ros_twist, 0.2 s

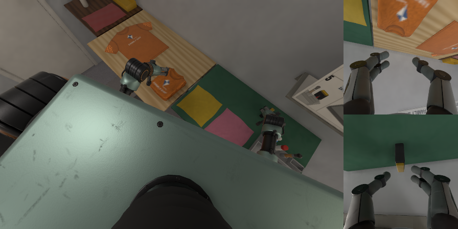R 594 -455 103, 64 -36 -68, 49 87 0, 44, tips 0 -31 146, 12 30 147, -12 30 147. L 485 278 275, 71 0 -71, 0 100 0, 50, tips 0 34 146, 12 -33 147, -12 -33 147. Base. Camera 99 22 817, 28 14 -95, 43 -90 0

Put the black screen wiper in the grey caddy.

right_twist: {linear: {x: 0.051, y: -0.028, z: -0.060}, angular: {x: 0.00, y: 0.00, z: 0.00}}
right_gripper: {position: 0.044}
right_thumb: {thumb_x: 0.000, thumb_y: 0.000, thumb_z: 0.000}
right_index: {index_x: 0.000, index_y: 0.000, index_z: 0.000}
right_middle: {middle_x: 0.000, middle_y: 0.000, middle_z: 0.000}
left_twist: {linear: {x: -0.002, y: 0.000, z: 0.001}, angular: {x: 0.00, y: 0.00, z: 0.00}}
left_gripper: {position: 0.050}
left_thumb: {thumb_x: 0.000, thumb_y: 0.000, thumb_z: 0.000}
left_index: {index_x: 0.000, index_y: 0.000, index_z: 0.000}
left_middle: {middle_x: 0.000, middle_y: 0.000, middle_z: 0.000}
cmd_vel: {linear: {x: 0.000, y: 0.000}, angular: {z: 0.00}}
